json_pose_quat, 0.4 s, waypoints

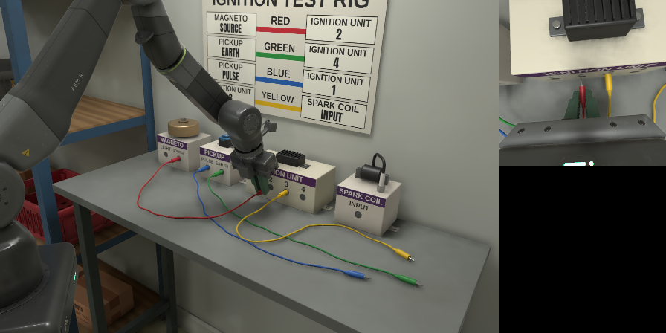R 614 267 50, 33 25 -91, 61 -79 0, 10. Camera 312 -665 496, 26 89 -37, 96 -27 2
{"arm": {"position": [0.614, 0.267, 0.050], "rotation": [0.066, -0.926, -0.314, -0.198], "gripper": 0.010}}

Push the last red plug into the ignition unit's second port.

{"arm": {"position": [0.622, 0.273, 0.050], "gripper": 0.000}}
